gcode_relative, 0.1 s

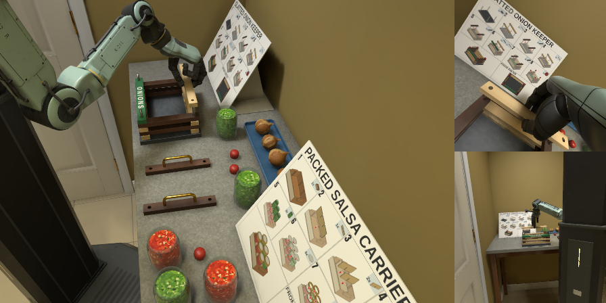R 180 518 142, 0 1 -100, 80 61 1, 20, tips 19 37 148, 30 76 150, 8 76 149, -13 51 67. Base. Camera 674 -303 711, -28 68 -68, 91 40 2

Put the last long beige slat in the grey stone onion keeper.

G91 G1 X0.0 Y0.0 Z0.0 A0.0 B0.0 C0.0 S4.6
